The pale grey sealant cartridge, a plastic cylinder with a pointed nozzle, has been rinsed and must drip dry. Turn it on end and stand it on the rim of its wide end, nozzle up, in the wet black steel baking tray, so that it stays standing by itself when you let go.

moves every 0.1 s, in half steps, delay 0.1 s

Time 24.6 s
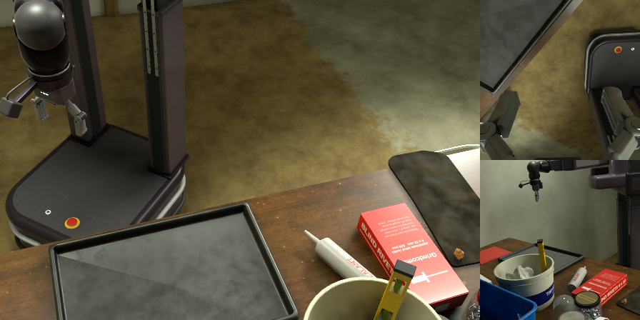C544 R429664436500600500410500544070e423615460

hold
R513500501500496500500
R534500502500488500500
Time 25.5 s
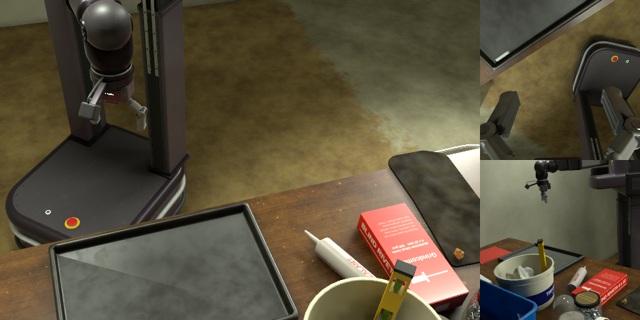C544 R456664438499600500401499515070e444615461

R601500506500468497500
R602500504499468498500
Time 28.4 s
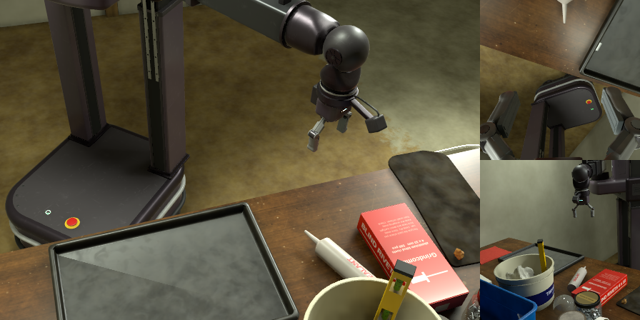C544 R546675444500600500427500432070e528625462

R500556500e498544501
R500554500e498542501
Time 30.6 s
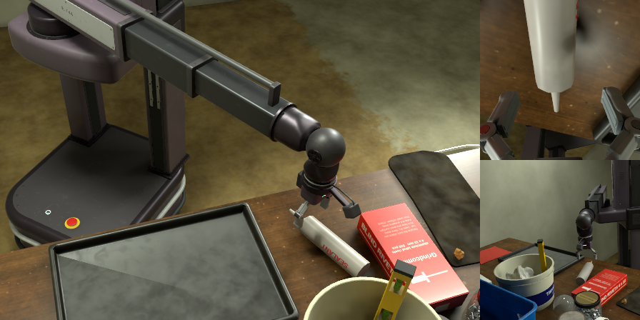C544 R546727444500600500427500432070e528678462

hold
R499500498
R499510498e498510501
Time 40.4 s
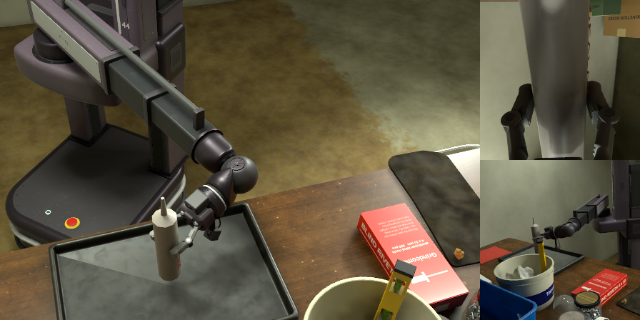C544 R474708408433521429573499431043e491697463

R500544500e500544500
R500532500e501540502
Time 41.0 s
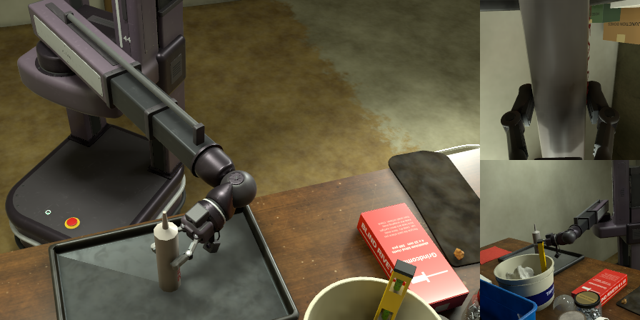C544 R474717409433520429573499431043e492707464

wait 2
R500500500
R500502500
R500504500
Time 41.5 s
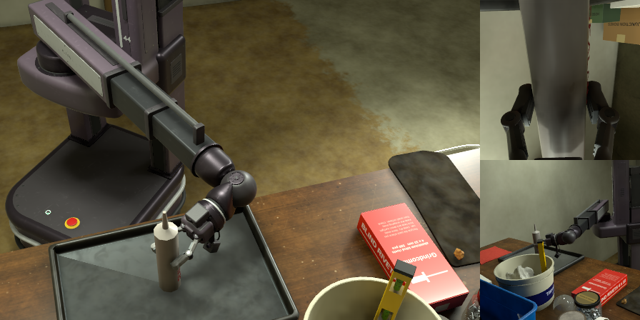C544 R474717409433520429573499431043e492707464

R500504500
R500506500
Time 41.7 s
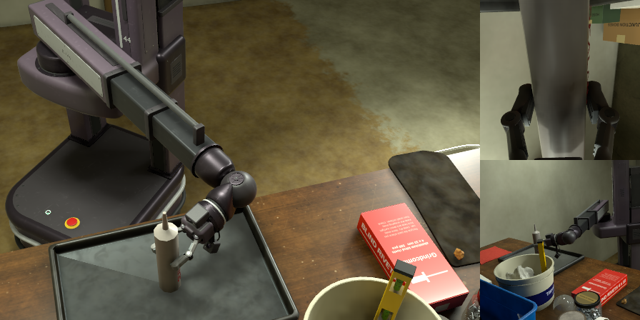C544 R474717409433520429573499431043e492707463

R500508500
R500508500
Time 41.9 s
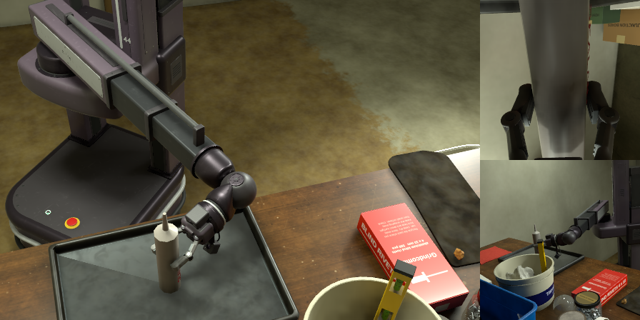C544 R474718409433520429573499431043e492708463

R500508500
R500498500e500498500
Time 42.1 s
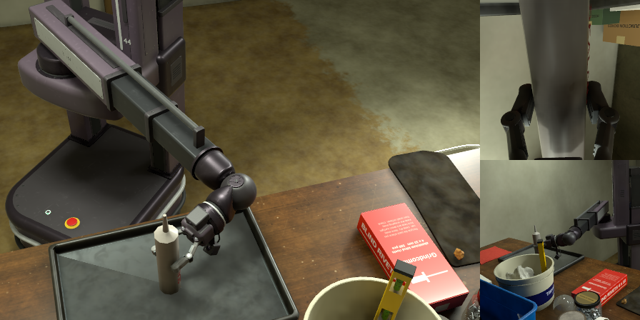C544 R474718409433519429573499431043e492709463

hold
hold
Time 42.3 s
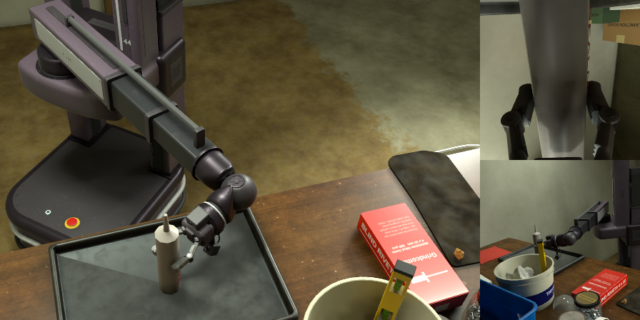C544 R474718409433519428573500432043e492709463

hold
hold
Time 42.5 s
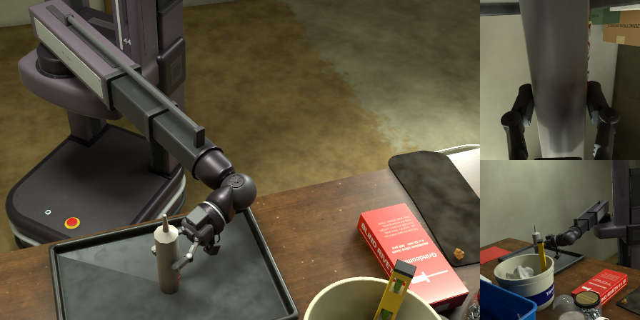C544 R474718409433520429573499431043e492709463

R500500500500500500527
hold
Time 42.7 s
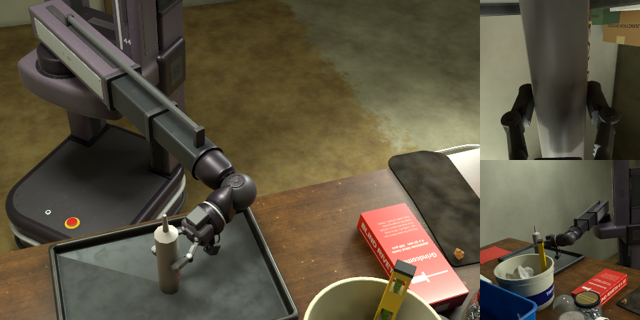C544 R474718408433520429573499431043e492709463

hold
hold
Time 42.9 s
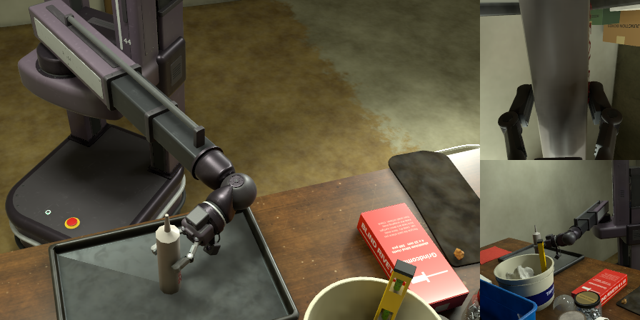C544 R474718409433520429573499431050e492709463

hold
hold
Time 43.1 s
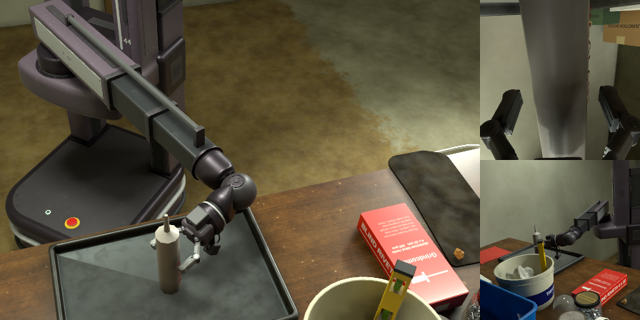C544 R474718409433520429573499431070e492709463

R501500502
R510500510
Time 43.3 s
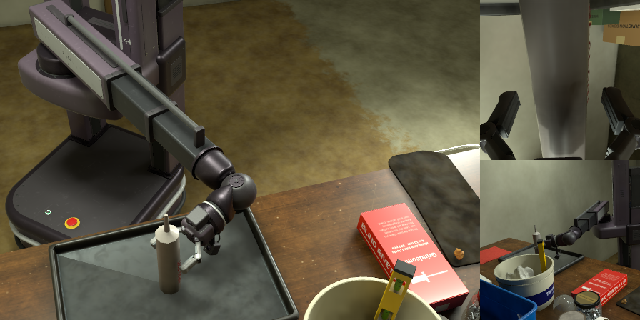C544 R474718409433520429573499431070e492709463

R522500523
R540500540
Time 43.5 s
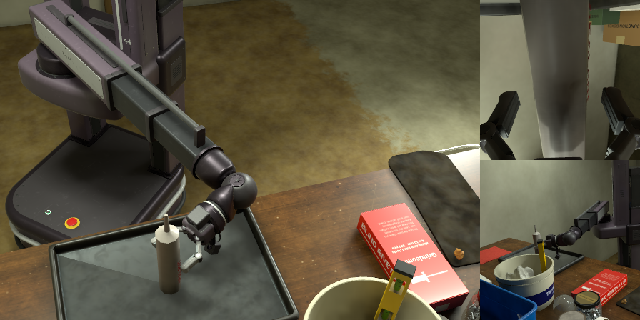C544 R475718409433520429573499431070e492709464

R552500554
R559500561
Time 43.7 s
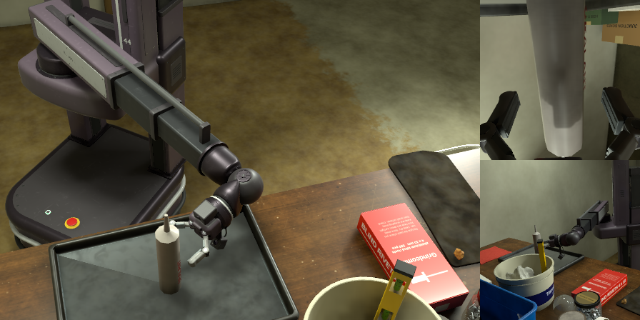C544 R478718412433520429573499431070e496709468

R558500559
R547500547
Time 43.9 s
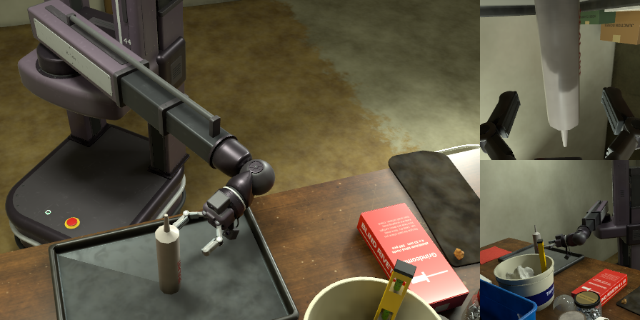C544 R484718419433520429573499431070e501709474

R532500534
R517500517
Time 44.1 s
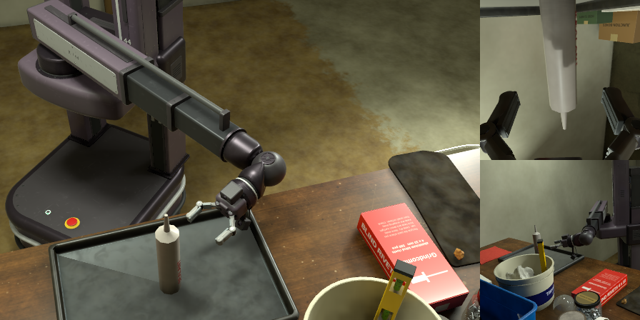C544 R491718426433520428573499431070e506709479

hold
hold
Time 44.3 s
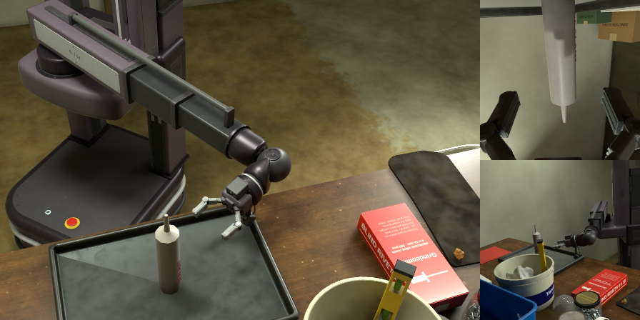C544 R493718429433520428573499432070e508709481

hold
hold
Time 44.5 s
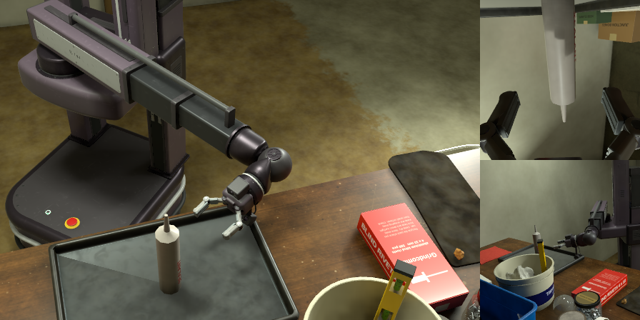C544 R493718429433520429573499431070e508709481

hold
hold
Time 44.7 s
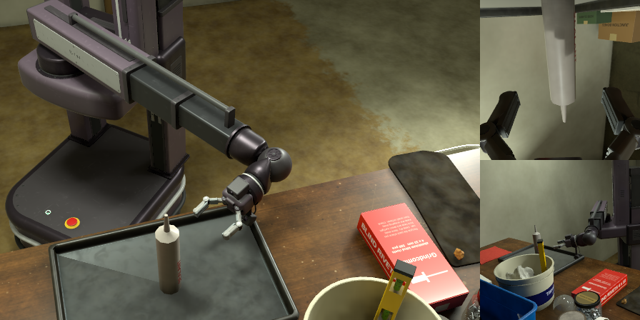C544 R493718429433520429573499431070e508709481

hold
hold
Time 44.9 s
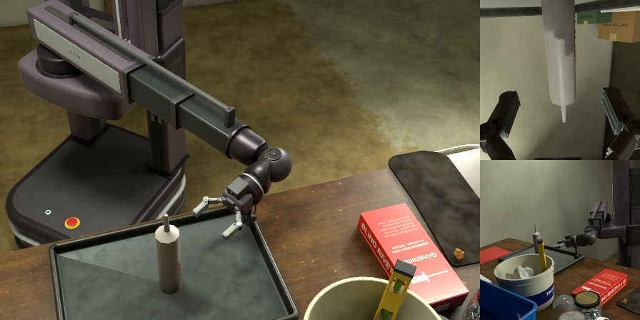C544 R493718429433520429573499431070e508709481

hold
hold
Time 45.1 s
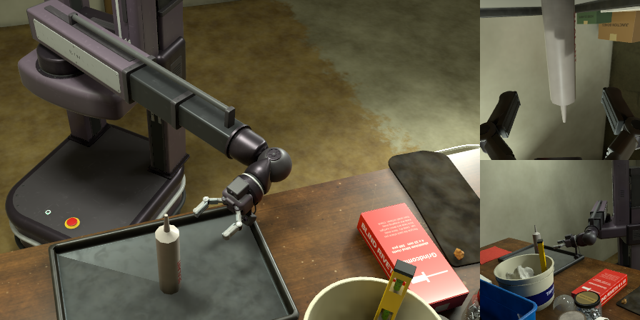C544 R493718429433520429573499431070e508709481

done
